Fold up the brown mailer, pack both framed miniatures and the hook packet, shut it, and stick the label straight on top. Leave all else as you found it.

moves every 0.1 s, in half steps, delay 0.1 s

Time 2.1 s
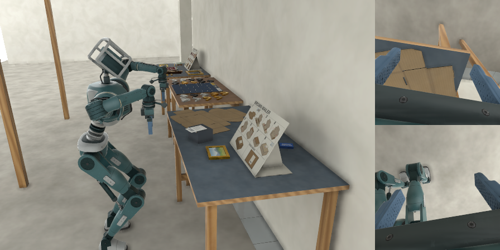C520 R447650640501600500510500401110e393605588 L450656818500600499490501599110e381596847

hold
R500496500 L500496500
R500484500e500484500 L500484500e500484500
R500468500e500468500 L500468500e500468500
R500456500e500456500 L500456500e500456500
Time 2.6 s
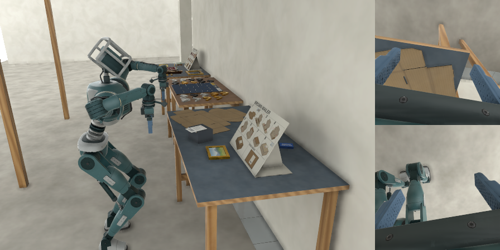C520 R447648640501600500510500401110e393604588 L450653818500600499490501599110e381595847

R500448500e499450502 L500448500e498454499
R500448500e499450502 L500448500e498454499
R500456500e500456500 L500454500e500456500
R500458500e500458500 L500458500e500456500
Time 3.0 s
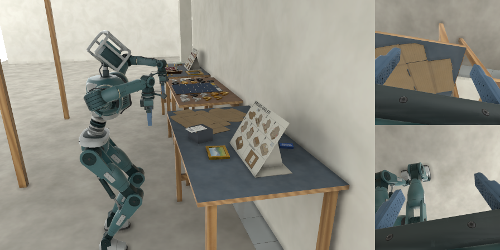C520 R447637640501600500510500400110e392594588 L450642818500600499490501599110e381585847

R500458500e500458500 L500460500e500458500
R500460500e500460500 L500460500e500460500
R500460500e500460500 L500460500e500460500
R500460500e500460500 L500460500e500460500
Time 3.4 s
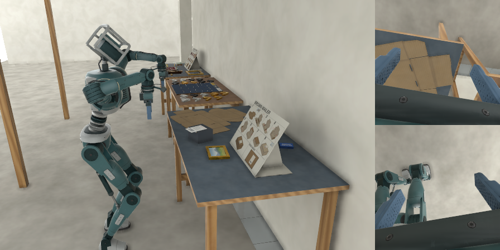C520 R447628640501600500510500400110e392585588 L450634818500600499490501599110e381576847

R500464500e501462498 L500464500e502460501
R500474500e502470497 L500474500e502464501
R500490500 L500490500
hold
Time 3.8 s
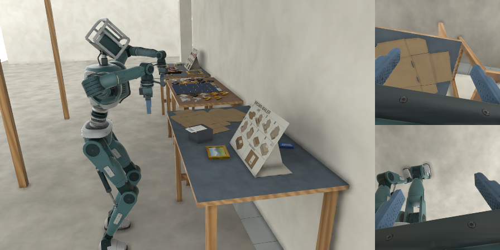C520 R447622640501600500510500401110e393577588 L450627818500600500490501599110e381568847

hold
hold
hold
hold
B501502500
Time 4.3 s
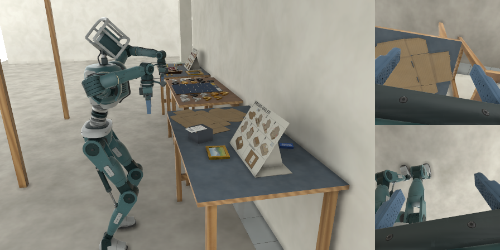C520 R447622639501600500510500401110e393577588 L450627818500600499490501599110e381568847

B502506501
B503511501
B504515502
B506518502
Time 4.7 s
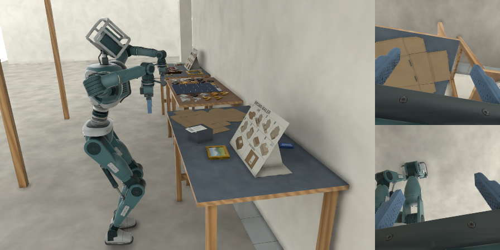C520 R448622644501600500510500401110e394577592 L451627822500600500489501599110e381568851

B507522503
B508526503
B509529503
B510531504
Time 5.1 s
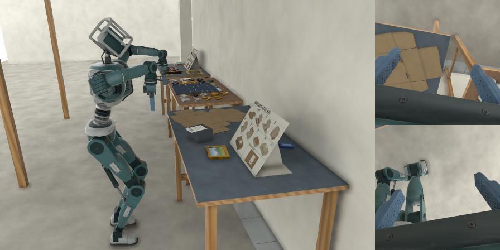C520 R450622654501600500511500401110e396577600 L452627832500600500489501599110e382568859

B511534504
B511536504
B511537504
B511538505
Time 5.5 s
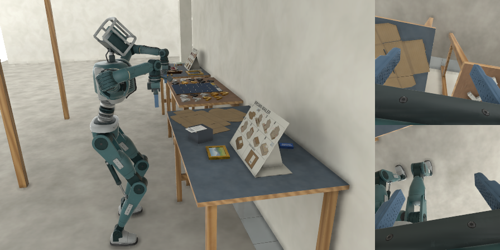C520 R455622672501600500512500401110e402577619 L454627851500600499487501599110e384568878

B512539505
B512539505
B512538504
B512537504
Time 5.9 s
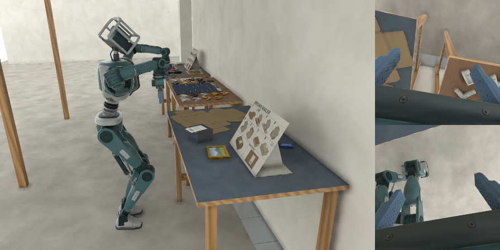C520 R459622690501600500514500401110e407577636 L456627869500600499486501599110e385568895

B511536504
B510535504
B510532504
B509529504
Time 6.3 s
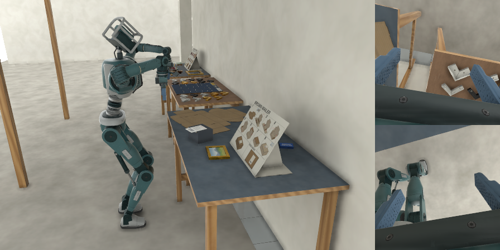C520 R462622705501600500515500401110e410577648 L457627883500600499485501599110e386568907

B508526503
B507522502
B506519502
B505515502
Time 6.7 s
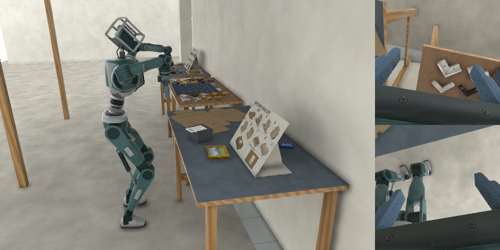C520 R464622717501600500516500401110e413577662 L458627896500600499484501599110e387568921

B503510502
B502506501
hold
hold
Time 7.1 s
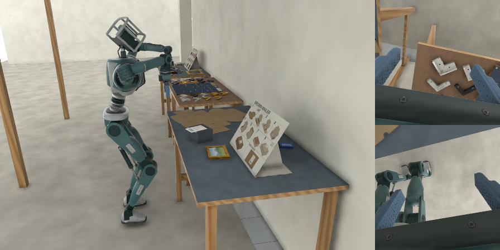C520 R465622721501600500516500401110e414577666 L458627899500600499484501599110e387568924

hold
hold
hold
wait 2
L502502504501500498500
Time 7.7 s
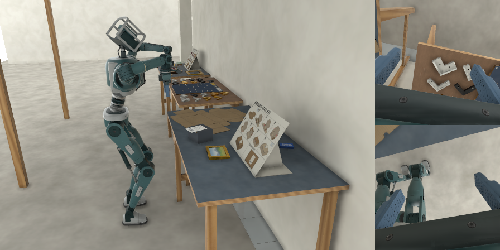C520 R465622721501600500516500401110e414577666 L458627899500600499484501599110e387568924

L503504510501500496500
L505506516502502494500
L506508522505502491500
L506512528506502489500
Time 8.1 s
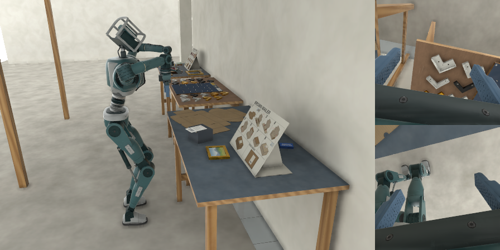C520 R465622721501600500516500401110e414577666 L459628902505600501485499599110e385570925

L508514532507504485500
L513516535508506483500
L517518536509506482500e477536510
L519522538510506480500e478540508
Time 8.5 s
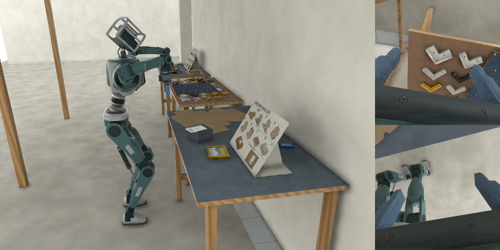C520 R465622721501600500516500401110e414577666 L461632910517598506488496599110e380578927

L521522534512510479500e477552510
L527524531513512477500e481566511
L535524527513514474500e487568507
L541524519515516474500
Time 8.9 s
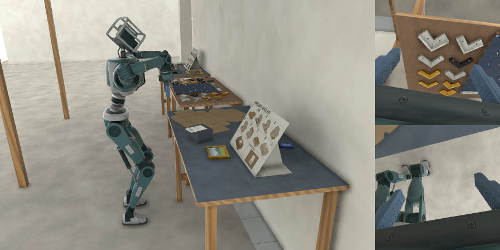C520 R465622721501600500516500401110e414577666 L466636916531594512493490599110e377587929

Re502500501 L549520508518518471500e499582502
L555516497519520469500e510596497
L568508485520522465500e515594494
L575498469524526463500e528590487
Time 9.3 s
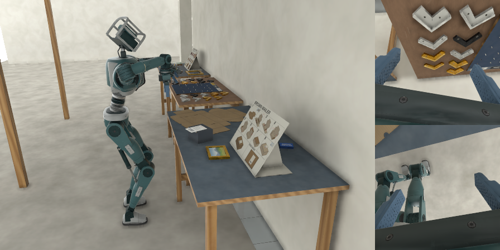C520 R465622721501600500516500401110e414577666 L477640917553583517504478597110e377604929

L584484451525528461500e539590482
L589470432528530458500e551586477
L591452413529532454500e562582470
L590430395532532449500e570574463
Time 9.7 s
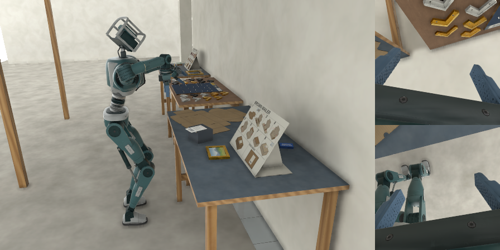C520 R465622721501600500516500401110e414577666 L495636905578561517514457589110e385623926

L586418400535534446500e564554466
L578422419535536446500e546530477
L568430429537538446500e532516485
L559424422540538442500e533508487
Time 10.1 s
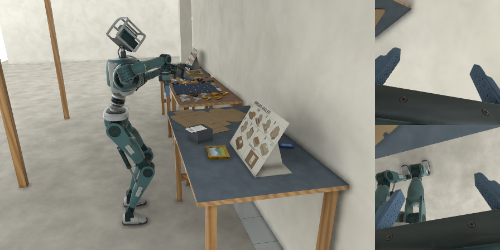C520 R465622721501600500516500401110e414577666 L514618884598518503511428568110e400635918

L549410409544538440500e542504485
L534406392549540437500e551498484
L519418375554544438500e554494483
L500440360560548443500e555492482
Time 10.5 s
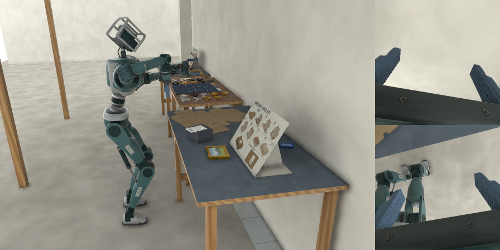C520 R465622721501600500516500401110e414577666 L522601865596482478493410543110e407635916

L486464352563548448500e557486479
L475492351567548453500
L465522353572550457500
L459552364576550461500e552476479
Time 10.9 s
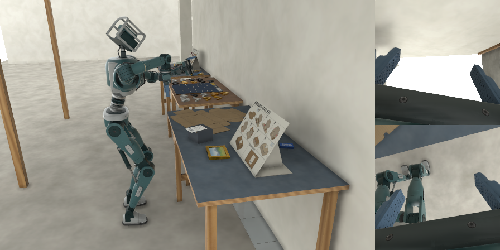C520 R465622721501600500516500401110e414577666 L517595829566472430461408500110e422631910

L459578384577548466500e549474480
L461598406581546472500e547470479
L465612432582542476500e544466479
L471620459582538480500e542464479
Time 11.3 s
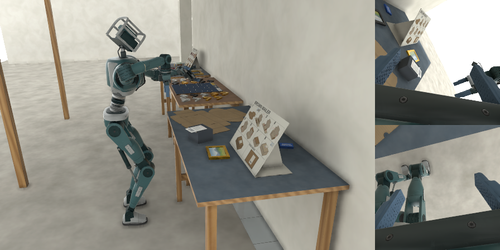C520 R465622721501600500516500401110e414577666 L509611809538503408439426472110e430627906

L480622487582536483500e538464481
L489616511579530486500e536464480
L497606533579526490500e533462480
L505594552577522492500e532462479
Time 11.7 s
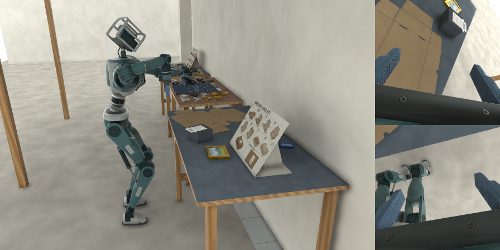C520 R465622721501600500516500401110e414577666 L506639808518558421420461453110e440618901

L511578564575518492500e529462479
L513562574571512494500e525462481
L517544579565508495500e521466483
L518530580558506497500e517470485
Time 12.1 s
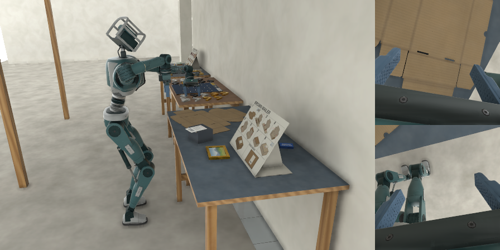C520 R465622721501600500516500401110e414577666 L509653823516589458414491449110e445611897

L518518578554504499500e518468484
L518506575550502498500e513474487
L515500565542500498500
L513494555535500497500
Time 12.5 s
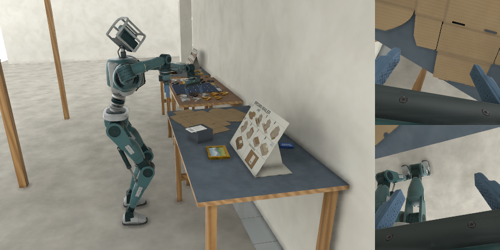C520 R465622721501600500516500401110e414577666 L512655837517598488413509451110e447607895

L510494546530498498500
L509492535521498499500
L504494524516498500500
L505496514508500499500
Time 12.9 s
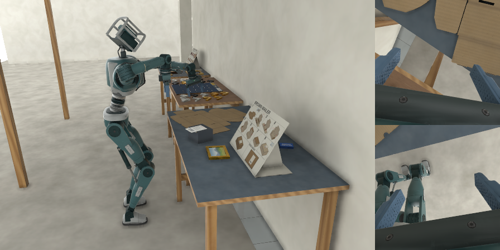C520 R465622721501600500516500401110e414577666 L514654846518598507414519453110e449602893

hold
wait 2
R503500500
R508500499504504498500 L499500502
R524500496509512495500
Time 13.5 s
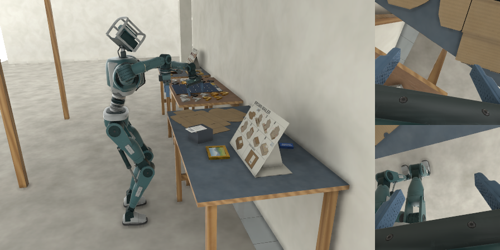C520 R465622721501600500516500401110e414577666 L514653847518598509414521453110e449602893

R540500491515520491500 L500500500
R555500487520526490500e502540491
R571504484525534487500e503548492
R584508480528540487500e511562493
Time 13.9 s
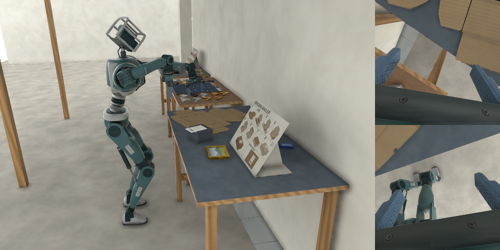C520 R475622718508599512500512401110e415586664 L514653847518598509414521453110e449602893

R598514475533546487500e521578499
R608524473536548490500e530586503
R617536477536550493500e540590511 Le498506499
R622546486536548496500e553590523
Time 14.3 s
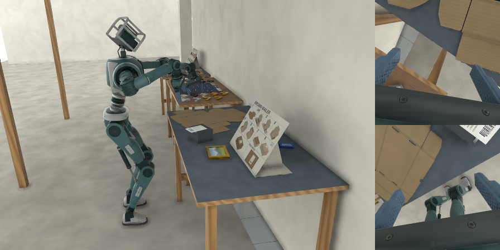C520 R496626712523592531470537412110e421604664 L514653847518598509414521453110e449602893

R627556500533546500500e563582534
R629566514529544502500e574570545
R625568532523540506500e581558556
R621568549518536506500e584548565
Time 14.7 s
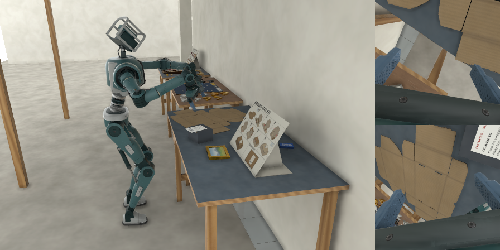C520 R519636712533585542447553434110e433616671 L514653847518598509414521453110e449602893

R616562566511532506500e587532573
R606552575505526504500e584520578
R596540582500522503500e578508582
R587530583496518502500e573494582
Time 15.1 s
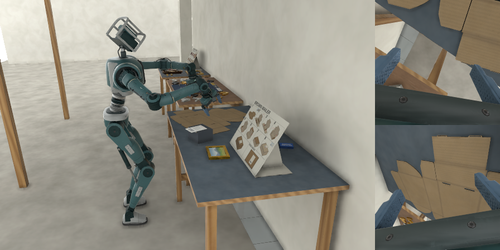C520 R543650724538583542431555454110e451624686 L514653847518598509414521453110e449602893

R575516579491516498500e562486576
R565504569489514494500e553480569
R553498559489510494500e542478560
R543492549491508495500e533476551
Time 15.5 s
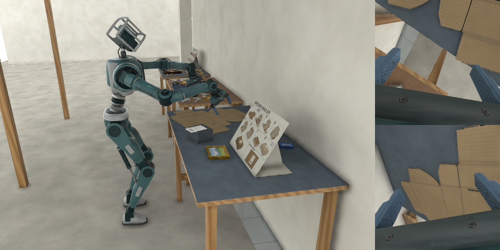C520 R559654741542584533426553459110e465621702 L514653847518598509414521453110e449602893

R532490537491506495500
R522492524494504495500
R511494511
R505498504
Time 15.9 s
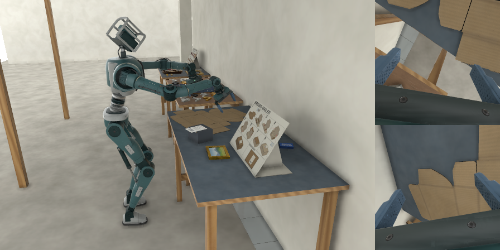C520 R567653749546585526425553460110e471617712 L514653847518598509414521453110e449602893

hold
hold
hold
R500538497498500499460 L498538499502500501460
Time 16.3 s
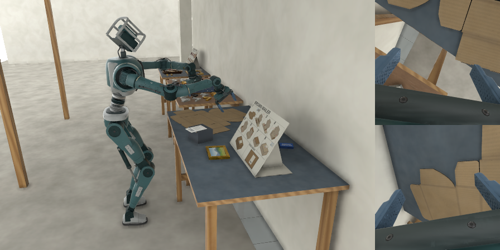C520 R567653749546585526425553460110e471617712 L514653847518598509414521453110e449602893

R500578497498500499460 L497578500502500501460
R498600499500500500460 L497598500502500501460
R500586500500500500460 L500586500500500500460
R498554499500502500460 L498554499500500500460
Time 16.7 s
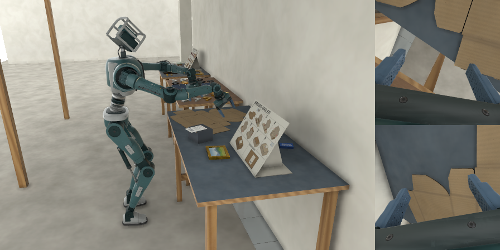C520 R567666749547585525426553459087e470622713 L514666847518598510414520453091e449608892

R499520502500500500460 L500520500500500500460
R499502502500500500460 L500502500500500497460
R500498500500500500460 L500498500498500499460
R500498500500500500460 L500500500500500500460
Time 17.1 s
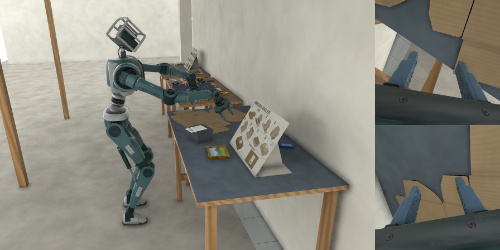C520 R567673749547585525426553459051e469625714 L514673847518598510414521453055e449612891

R501500498500500500460 L500500500500500500460
R500500500500500500467 L500500500500500500463
hold
hold
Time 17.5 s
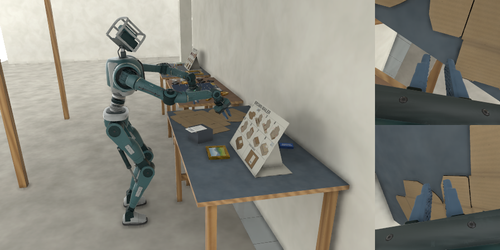C520 R567673749547585525426553459015e469625714 L514673847518598510414521453019e449612892

hold
R495522491 L495520486
R490544484 L494540475500498500500
R491558485 L494554478
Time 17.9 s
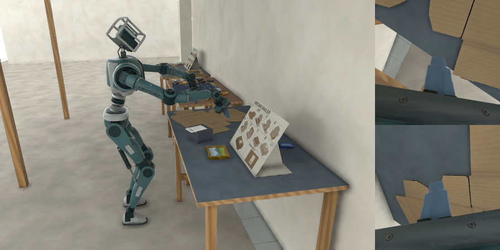C520 R566675748547585525425553459000e468627713 L513676845518598510414521453000e449614890

R495556493500498500500 L497554488
R498542499 L497542495
R498528499 L498528499
R500520497 L500520500
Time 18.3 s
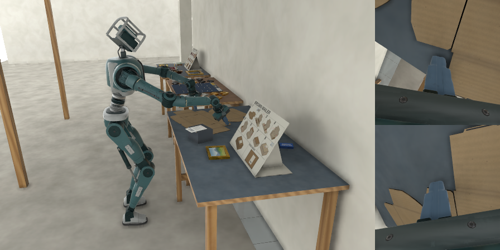C520 R565685747546585525426553459000e467630715 L513685843518598510414520452000e449617888

R500518500 L500518500
L500512500
R500508503
hold
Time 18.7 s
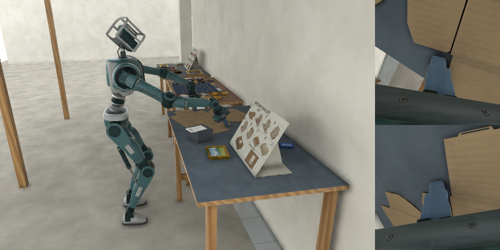C520 R565688746547585525426553459000e467630716 L513688843518598510415521452000e449619887

hold
R492506501 L496508492
R482506504 L491506485
R470506512499502504500 L484504495500502500500
R462506519498504506500 L479504511499506502500
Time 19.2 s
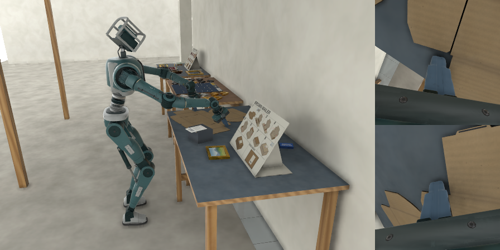C520 R564688746547584525426554459000e466631713 L513688843518598511415521452000e449619887

R456506527498506506500 L477504533500506503500
R450506532497506508500 L473504545500506503500
R443506534497506510500 L471504546500508503500
R439506533497508510500 L470504548502508501500
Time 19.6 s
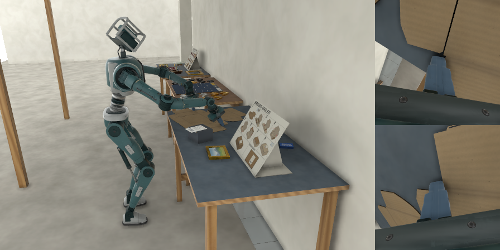C520 R555688752545587521422549461000e462633707 L507688848519598509412521456000e444618896

R439506529497508510500 L470504545502508501500
R439506526497508510500 L471504541502508501500
R441506520495508509500 L472504536500508500500
R440506519497508510500 L471504533500508500500
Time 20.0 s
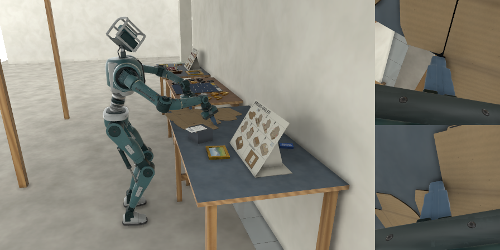C520 R544688757541589517418545465000e460634704 L502688855519598508410521461000e440617902

R439506516497508510500 L476498524500510500500
R443506511497508510500 L477498520499510502500
R443506508497508510500 L476498517499508502500
R442506506497508510500e486512492 L475500516500508500500
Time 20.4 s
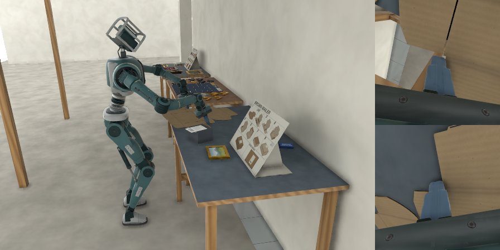C520 R532688760537592512413539469000e458635701 L497688861520598507408521467000e434616908

R443506501497508510500 L476500512500508500500
R444506500497508510500 L478500508500508500500
R444506497497508510500 L478500506500508500500
R442506496499510512500 L478500503500508500500
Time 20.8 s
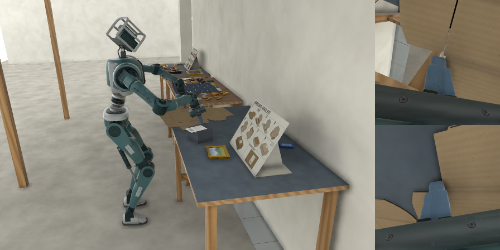C520 R520688761531595508409532475000e454637698 L491688864520598506406521474000e428615913

R442506493499510512500 L477500500500508500500
R445506490497508510500 L480500497499510502500
R449506488498506509500 L481500495499510502500
R453506489498508509500 L482500494500508500500
